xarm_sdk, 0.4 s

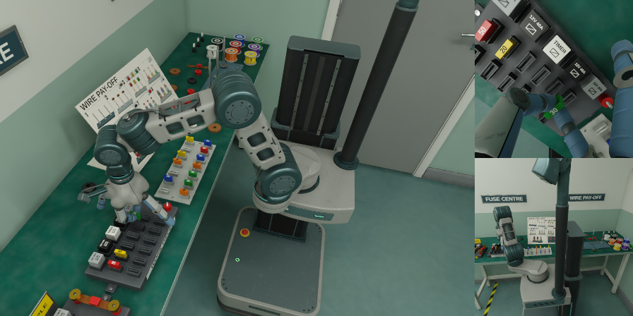R 370 -420 107, -3 0 -100, -100 0 3, 1, tips 0 -9 156, 101 0 154, 0 11 157, -108 0 151. Base. Camera 839 -46 869, -70 -14 -70, -24 97 5
arm.set_servo_cartesian([369.6, -419.9, 106.6, 178.2, 0.0, -90.1])
arm.set_gripper_position(6)
arm.move_thumb(0.0, -9.3, 156.1)
arm.move_index(100.9, 0.0, 154.3)
arm.move_middle(0.0, 10.8, 156.7)
arm.move_ring(-107.8, 0.0, 151.1)
base.move(0.0, 0.0, 0.0)

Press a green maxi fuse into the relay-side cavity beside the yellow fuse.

arm.set_servo_cartesian([432.1, -420.7, 93.4, 178.0, 0.1, -90.1])
arm.set_gripper_position(0)
arm.move_thumb(0.0, 15.4, 138.6)
arm.move_index(98.0, 0.0, 155.8)
arm.move_middle(0.0, -26.7, 124.9)
arm.move_ring(-108.5, 0.0, 150.4)
